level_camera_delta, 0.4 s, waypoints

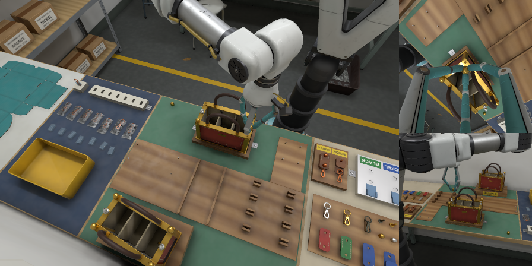R 136 563 358, 0 100 1, -100 0 -4, 11, tips 0 -12 199, 10 6 199, -10 6 199. Base. Camera 740, -3 86 52, 100 4 0

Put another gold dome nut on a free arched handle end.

R501528500499492499489t500507498i490495496m508493497 B500500500
